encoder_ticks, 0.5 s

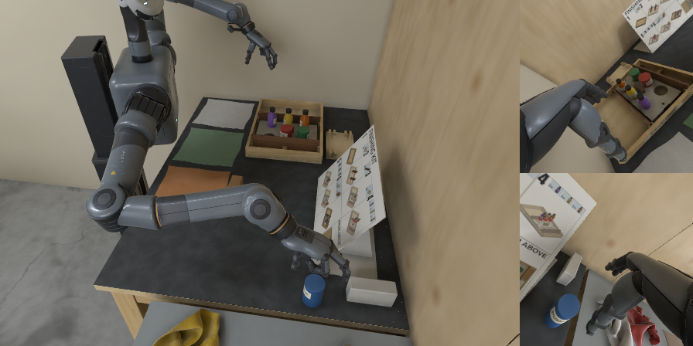R joints -30 68 31 107 44 -53 33, 461 -662 997, 18 -19 -97, 85 -46 25, 96, tips 17 -13 122, 29 106 123, 6 107 125, -13 40 67. L joints 23 132 -18 127 135 -38 -11, 479 320 1096, 0 -1 -100, -86 50 0, 96, tips 17 13 122, 29 -105 124, 6 -107 124, -13 -40 67. Torso joints 640. Base. Camera 241 -1100 1679, 13 76 -64, 99 -16 1
1712,2819,2400,3270,2547,1447,2428,96,17,-13,122,29,106,123,6,107,125,-13,40,67,2306,3547,1843,3496,3586,1621,1925,96,17,13,122,29,-105,124,6,-107,124,-13,-40,67,640,0,0,2048

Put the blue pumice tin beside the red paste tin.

1741,2834,2414,3256,2706,1304,2362,96,17,-13,122,29,106,124,6,107,125,-13,40,67,2306,3546,1843,3496,3586,1621,1925,96,17,13,122,29,-106,124,6,-107,124,-13,-40,67,640,0,0,2048
